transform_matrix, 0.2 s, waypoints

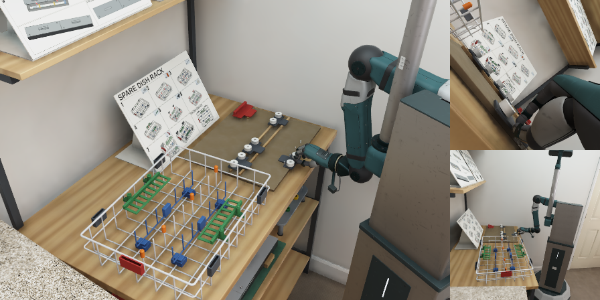R -77 492 29, -6 72 -69, -33 64 69, 0, tips 16 40 122, 17 52 123, 6 44 72. Base. Camera -989 -448 998, 44 68 -58, 84 -54 0
matrix: -0.941 -0.333 -0.063 -0.077 -0.275 0.639 0.719 0.492 -0.199 0.693 -0.693 0.029; gripper: 0.000; thumb: 0.016 0.040 0.122; index: 0.017 0.052 0.123; middle: 0.006 0.044 0.072
base: 0.000 0.000 0.000

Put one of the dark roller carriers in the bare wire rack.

matrix: -0.941 -0.333 -0.062 -0.079 -0.274 0.639 0.719 0.497 -0.199 0.693 -0.693 0.021; gripper: 0.005; thumb: 0.015 0.032 0.125; index: 0.015 0.061 0.126; middle: 0.006 0.044 0.074
